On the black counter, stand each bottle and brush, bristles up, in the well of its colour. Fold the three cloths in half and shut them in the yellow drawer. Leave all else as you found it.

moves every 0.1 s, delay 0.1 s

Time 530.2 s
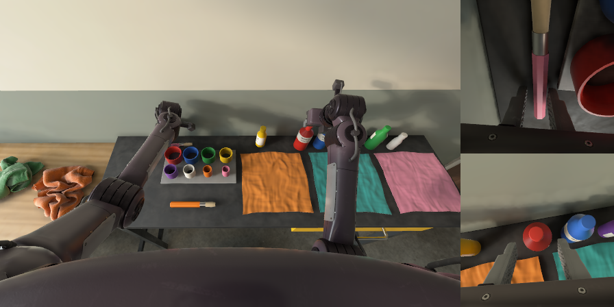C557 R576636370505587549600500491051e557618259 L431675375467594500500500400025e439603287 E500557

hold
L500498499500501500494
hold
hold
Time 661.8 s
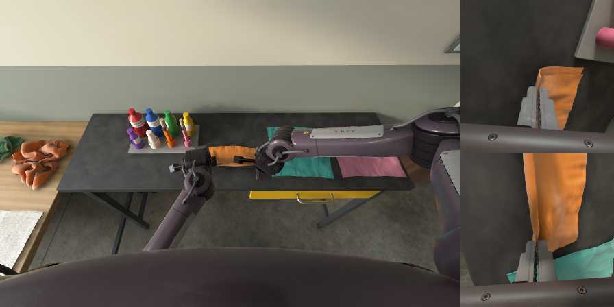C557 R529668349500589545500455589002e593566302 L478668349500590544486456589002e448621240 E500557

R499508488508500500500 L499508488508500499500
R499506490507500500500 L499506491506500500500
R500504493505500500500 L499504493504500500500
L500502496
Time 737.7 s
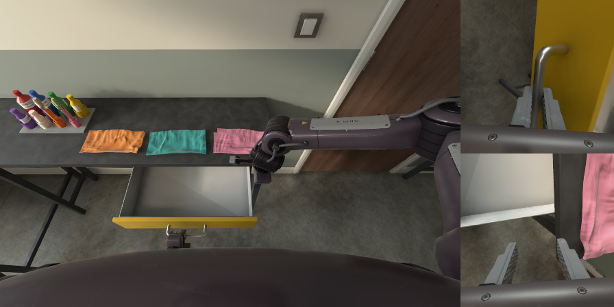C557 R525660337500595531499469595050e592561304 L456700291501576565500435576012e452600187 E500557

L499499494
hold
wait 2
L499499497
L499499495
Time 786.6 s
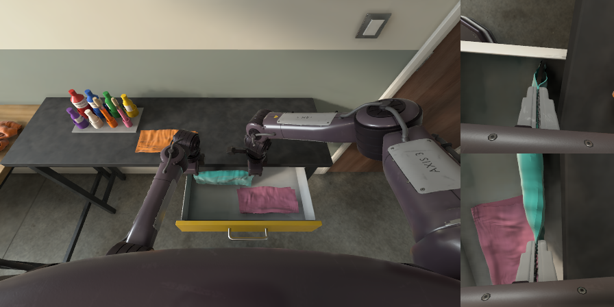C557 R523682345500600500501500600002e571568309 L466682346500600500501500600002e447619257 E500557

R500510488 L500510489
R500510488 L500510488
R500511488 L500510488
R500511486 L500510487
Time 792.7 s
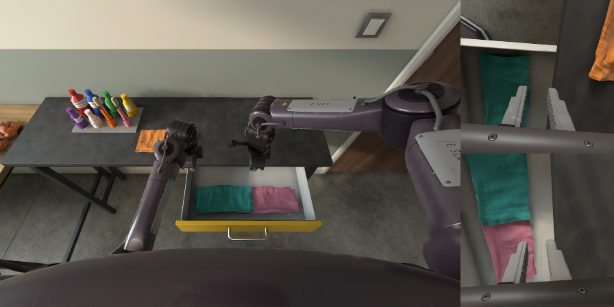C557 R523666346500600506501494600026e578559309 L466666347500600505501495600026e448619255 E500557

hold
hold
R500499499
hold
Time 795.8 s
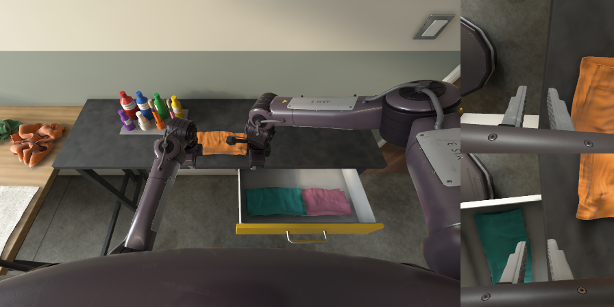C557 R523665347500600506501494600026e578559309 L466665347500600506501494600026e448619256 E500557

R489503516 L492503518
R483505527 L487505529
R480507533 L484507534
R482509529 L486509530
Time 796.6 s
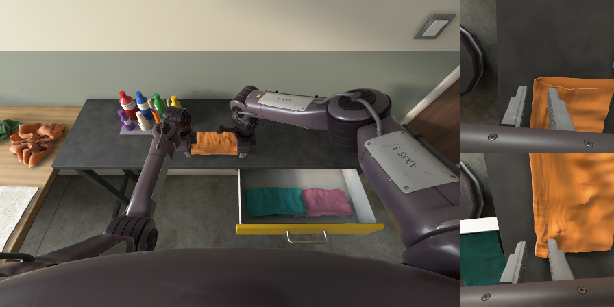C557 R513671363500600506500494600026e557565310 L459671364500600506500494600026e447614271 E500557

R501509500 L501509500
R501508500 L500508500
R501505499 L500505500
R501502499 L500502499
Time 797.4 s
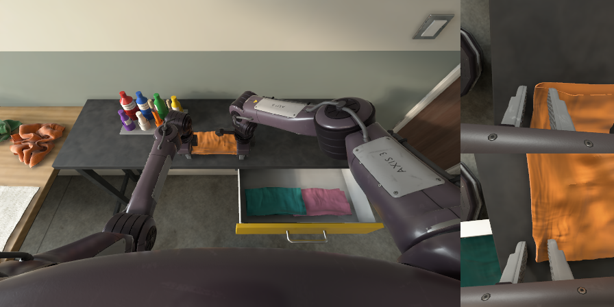C557 R513676365500600506500494600026e553568310 L459676366500600507500493600026e446613273 E500557

R501501500500500500493 L500501500500500500493
L500501500500500500500
R501501500500500500490 L500501501
R501501500 L500501500500500500497
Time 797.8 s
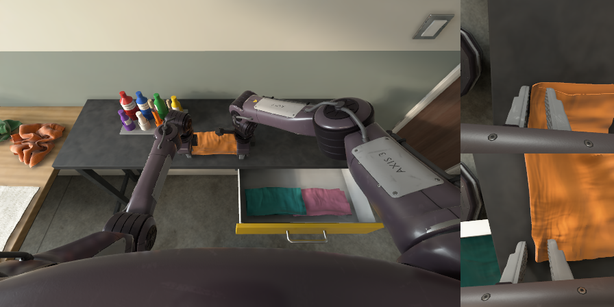C557 R513676365500600506500494600026e552568310 L459676366500600507500493600020e446613273 E500557

R501501499500500500496 L500501500500500500494
R501501499
R501501499500500500497 L500501499499500500497
L500501500
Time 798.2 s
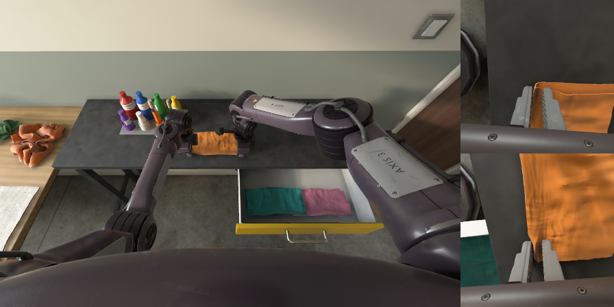C557 R513676366500600507500493600012e552568310 L459676367500600507500493600013e446613274 E500557

R501502500499500500497 L500501500500500500497
hold
R501502501 L500502501
hold
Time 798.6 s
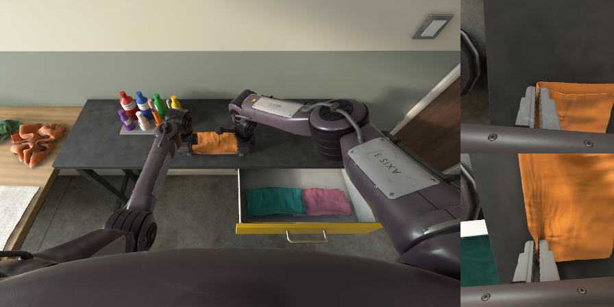C557 R513676367500600506500494600006e551569310 L459676368500600506500494600005e447612275 E500557

R501502501
R501502501501500500490 L500501501
hold
hold
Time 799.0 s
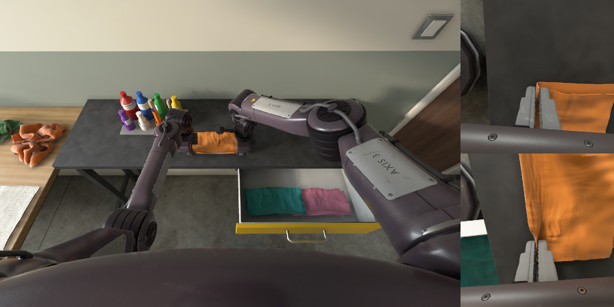C557 R513676367500600506500494600003e550569311 L459676368500600506500494600005e447612275 E500557

hold
R500497501500500500500 L501497501499500500500
R500492502499500500500 L501492502
R501487502498500500500 L500486502498500500495
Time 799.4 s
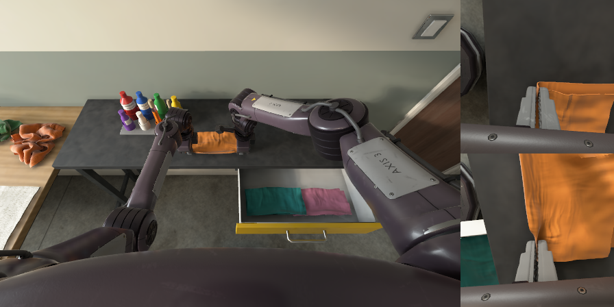C557 R513675367500600506500494600002e550569310 L459675368500600505500495600004e447612275 E500557

R501481501498500500500 L500481501498500500500
R501477499497500500500 L501477500498500500500
R501477498497500500500 L501477499498500500500
R502477498498500500500 L501477499498500500500
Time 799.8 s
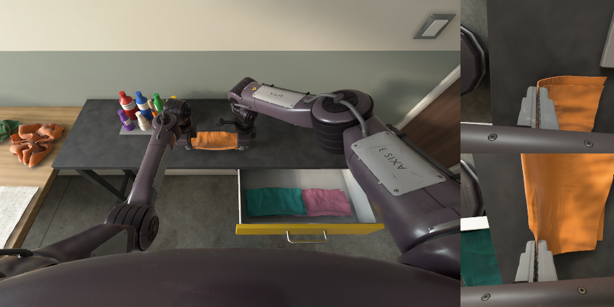C557 R513668368500600502500498600002e550565310 L459668368500600502500498600002e448611276 E500557

R503477497 L502477498498500500500
R503476495 L502477496
R503476494e510484503 L503476494
R504475493e509483503 L503475493
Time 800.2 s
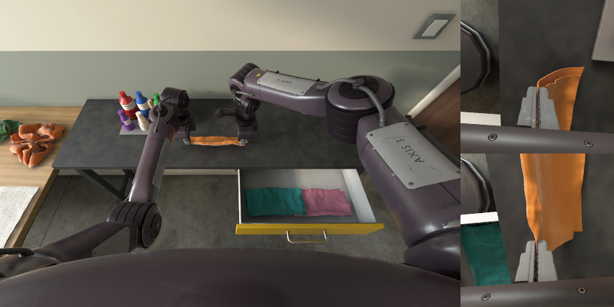C557 R513657367500600501500499600002e554559312 L459657368500600500500500600002e449610277 E500557

R504475492 L503475492
R505477490 L504477491
R507479487 L506480488
R509484484 L509484484
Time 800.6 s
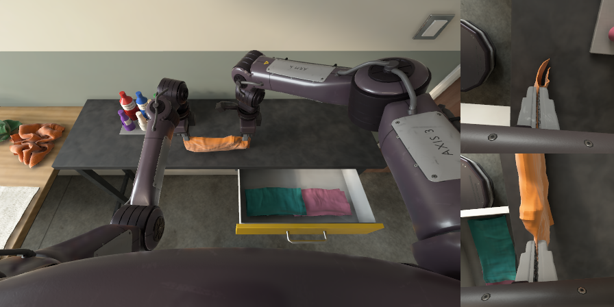C557 R515648365500600501500499600002e562552313 L461648365500600500500500600002e451611276 E500557

R511490480 L511490480
R512496477e520492497 L512496478
R512499477e518490498 L512499477
R512501477499500500500e517495497 L512501477
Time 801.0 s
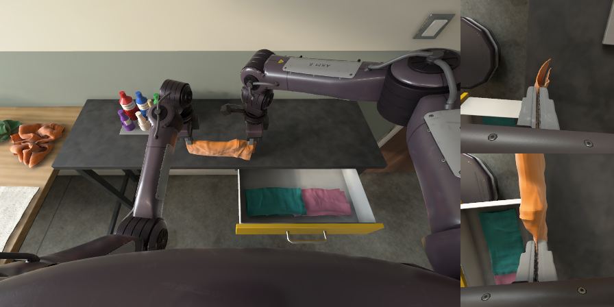C557 R519644357500600501500499600002e572547312 L465644357500600500500500600002e453613271 E500557

R512501477e518499496 L512501477
R512501477e518500495 L512501477
R512501478 L511501478
R510501482 L509501483
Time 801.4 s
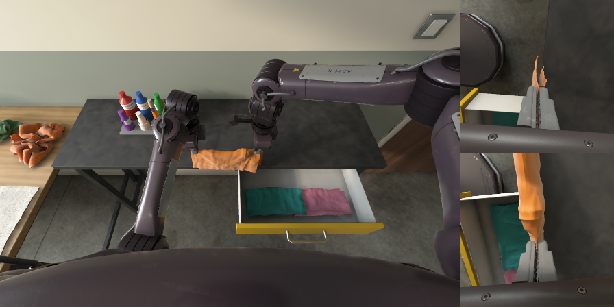C557 R525644346500600500500500600002e581545309 L471644347500600500500500600002e454617263 E500557

R506500488 L506500488
R502500494 L502500494
L500500498
hold
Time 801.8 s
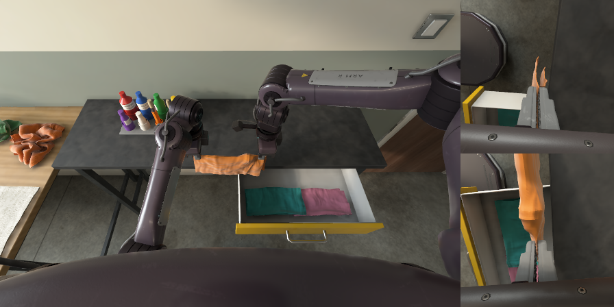C557 R527644343500600500500500600002e585546308 L473644343500600500500500600002e454618259 E500557

hold
R500499498
hold
hold
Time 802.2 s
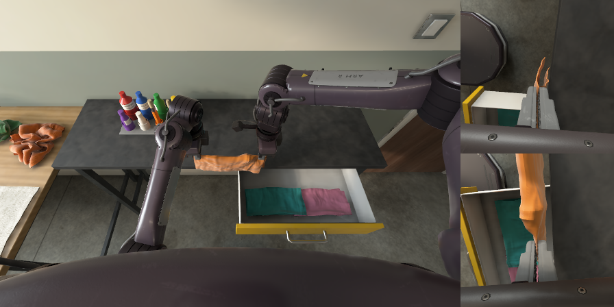C557 R527644342500600500500500600002e586546308 L473644343500600500500500600002e454618259 E500557

hold
hold
hold
hold
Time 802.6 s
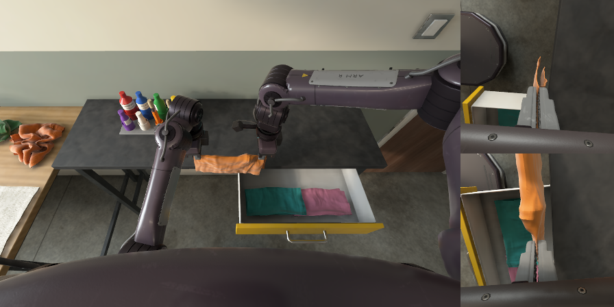C557 R527644342500600500500500600002e586546308 L473644343500600500500500600002e454618259 E500557

hold
hold
hold
hold
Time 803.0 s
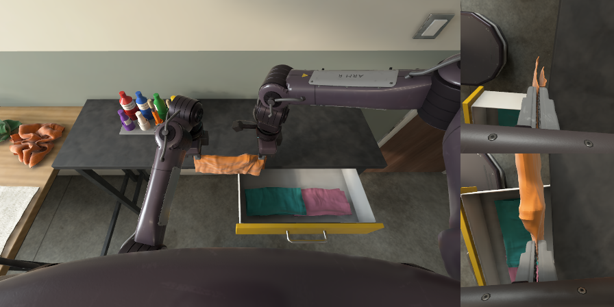C557 R527644342500600500500500600002e586546308 L473644343500600500500500600002e454618259 E500557

hold
hold
hold
hold
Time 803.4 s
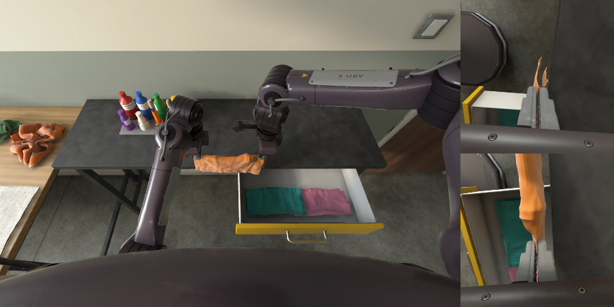C557 R527644342500600500500500600002e586546308 L473644343500600500500500600002e454618259 E500557

hold
hold
hold
hold
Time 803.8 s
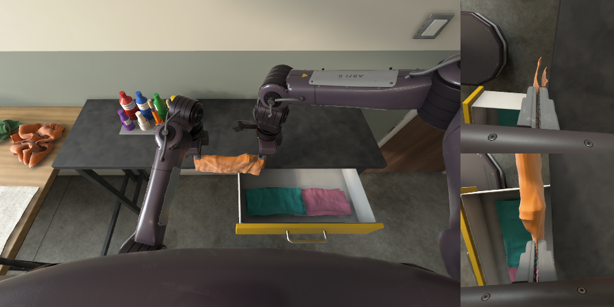C557 R527644342500600500500500600002e586546308 L473644343500600500500500600002e454618259 E500557

hold
hold
hold
hold
B500499500
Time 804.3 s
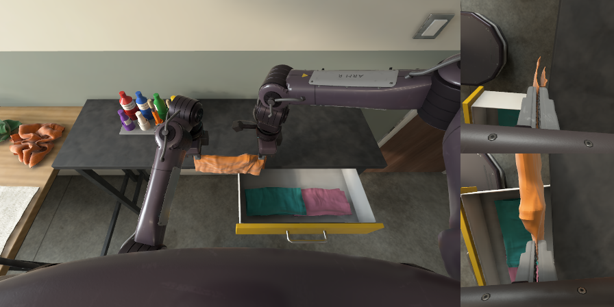C557 R527644342500600500500500600002e586546308 L473644343500600500500500600002e454618259 E500557

B500492500
B500481500
B499469500
B499458500
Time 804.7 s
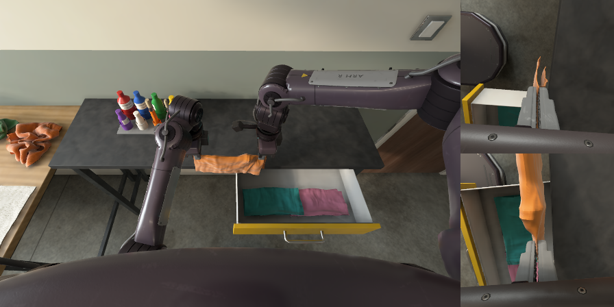C557 R528644342501600500500500600002e586546308 L474645343501600500500500600002e455618259 E500557

B499450500
B499446500
B498445500
B499448500
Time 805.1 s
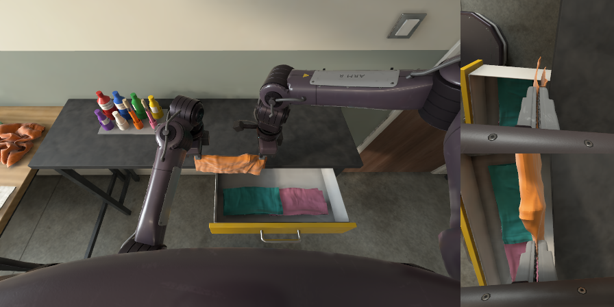C557 R527644342500600500500500600002e582545308 L473644343500600500500500600002e450618259 E500557

B499453500
B499461500
B499470500
B500482500
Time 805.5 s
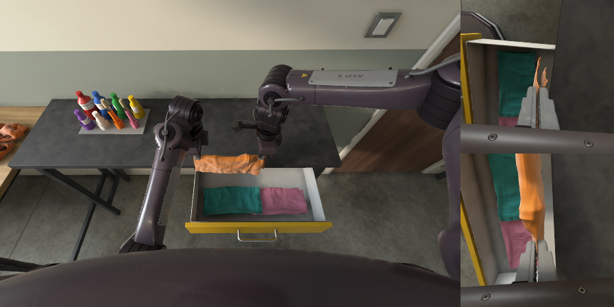C557 R527644342499600500500500600002e582546308 L472644343499600500500500600002e451618259 E500557

hold
hold
hold
hold
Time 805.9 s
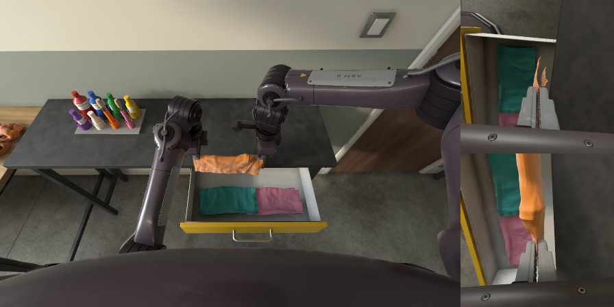C557 R527644342500600500500500600002e585546308 L473644343500600500500500600002e454618259 E500557

hold
hold
hold
hold
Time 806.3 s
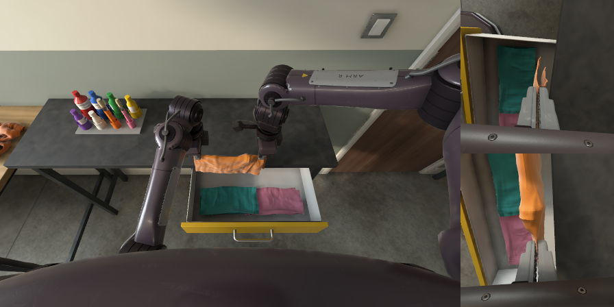C557 R527644342500600500500500600002e585546308 L473644343500600500500500600002e454618259 E500557

hold
hold
hold
R500505499 L500505499
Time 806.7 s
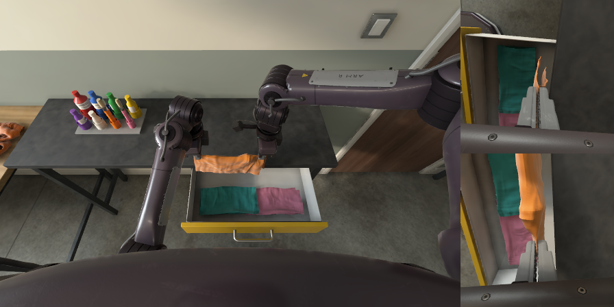C557 R527644342500600500500500600002e586546308 L473644343500600500500500600002e454618259 E500557

R500511500 L500511500
R500518500 L500518500
R500523501 L500523500
R500525501 L499526501
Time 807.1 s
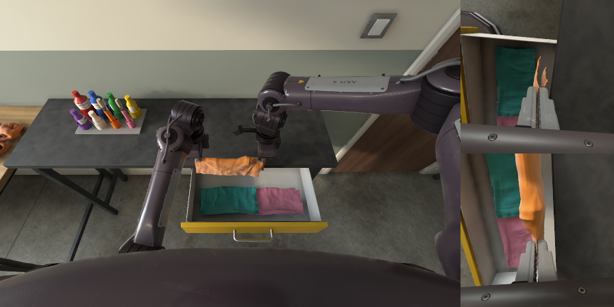C557 R527651343500600500500500600002e584548308 L473650343500600500500500600002e453618258 E500557

R499525501 L499526501
R499525501 L500525501
R500525500 L500525501
R501525500 L500525501
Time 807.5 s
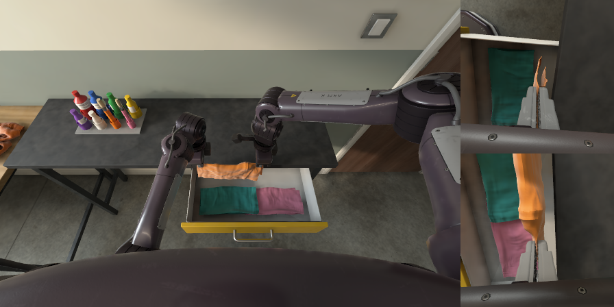C557 R527662344500600500500500600002e582555309 L473662344500600500500500600002e451619257 E500557

R500525501 L499525500
R499525501e488512501 L499525501
R500524500 L500524501
R500521499 L500521498
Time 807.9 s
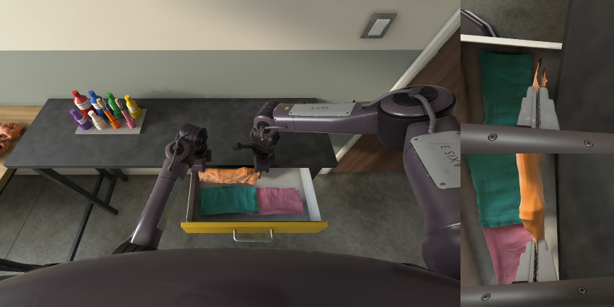C557 R527674345500600500500500600002e578561309 L473674345500600500500500600002e450619257 E500557

R500519495 L500519495
R500515492 L500516492
R500512490 L500512490
R500510489 L500510489
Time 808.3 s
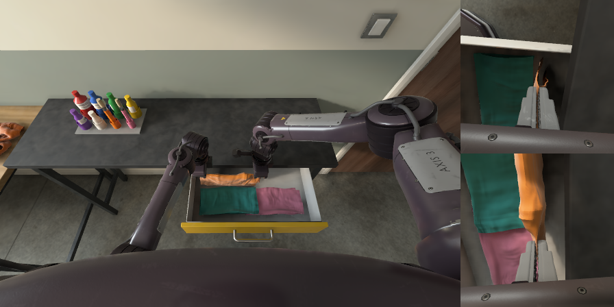C557 R527682343500600500500500600002e575566308 L473682343500600500500500600002e448619256 E500557

R500510488 L500510489
R500510487 L500510487
R500510486 L500511486
R500510485 L500510486
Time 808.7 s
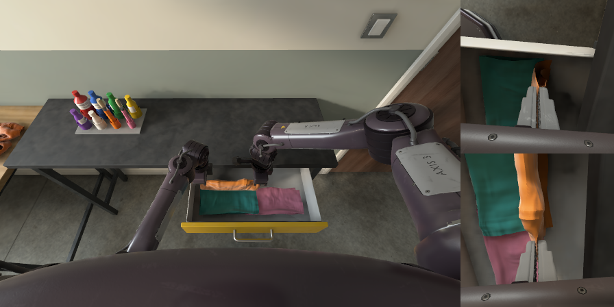C557 R527687338500600500500500600002e576569307 L474687338500600500500500600002e447620253 E500557

R500510485 L499509485
R500510485 L499510485
R500509485 L500510485
R500509485 L500509485
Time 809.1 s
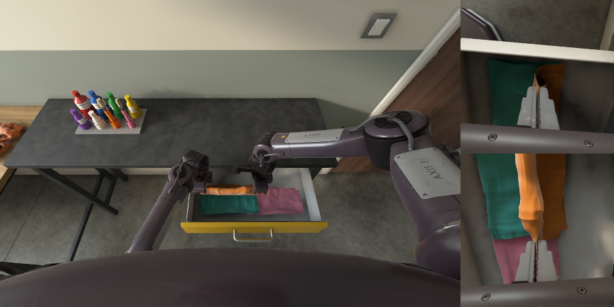C557 R528691332500600500500500600002e577572306 L473691332500600500500500600002e445621248 E500557

R500510485 L500509485
R500510486e497505499 L500510485
R500509486 L500510485
R499509486 L500510487
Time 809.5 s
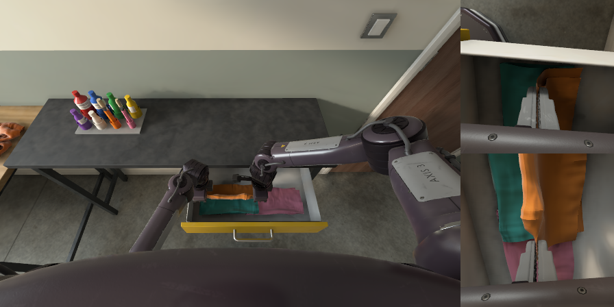C557 R527696326500600500500500600002e578574305 L473696326500600500500500600002e443621243 E500557

R500509487499500500500 L500509488499500499500
R500508488498500500500 L499508488498500500500
R500507489497500500500 L500508488498500500500
R500508488 L500508489498500500500
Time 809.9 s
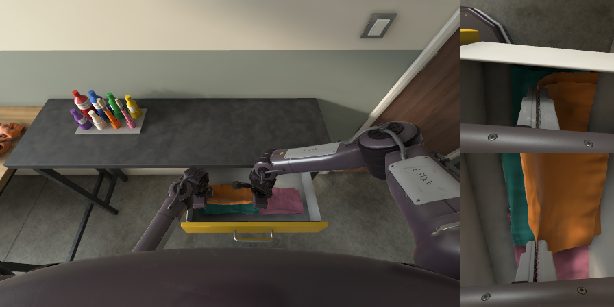C557 R527700321500600498500502600002e577577304 L473700321500600498500502600002e442621240 E500557

R500508489498500500500 L500508489498500500500
R500508489498500500500 L500508489497500500500
R500508489498500500500 L499508489
R500506491498500500500 L500506491498500500500
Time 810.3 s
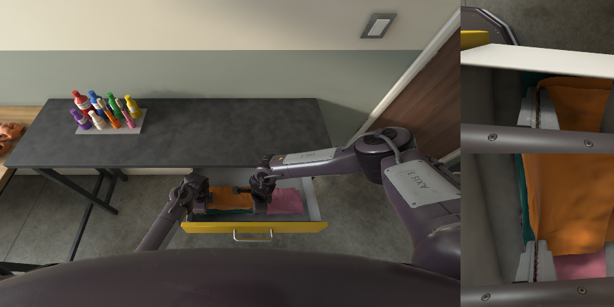C557 R527704316500600495500505600002e577580303 L473704316500600494500506600002e443621239 E500557

R500503494 L500504494
R500502497
hold
R500499499
